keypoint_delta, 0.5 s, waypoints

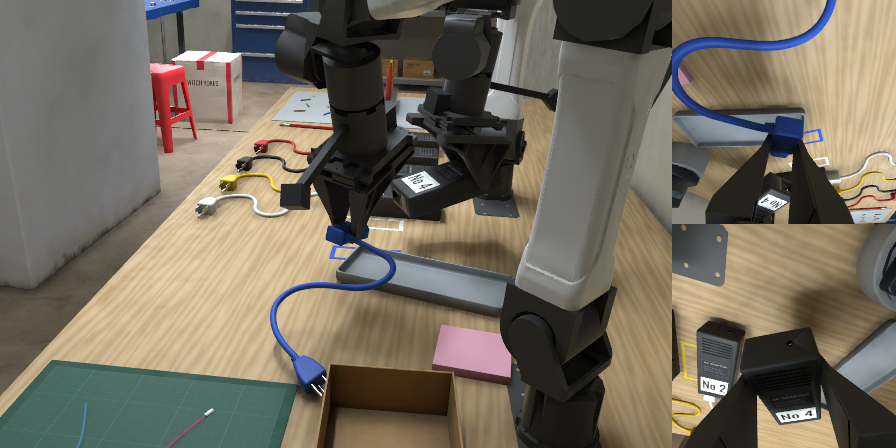R 199 291 861, -12 99 3, 35 7 -93, 60. L 20 296 672, 15 94 30, -80 -7 60, 23. Camera 1172, 1 40 92, 100 -3 0

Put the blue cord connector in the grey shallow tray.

R522516493494499489449490499 L521519524531491511520488513
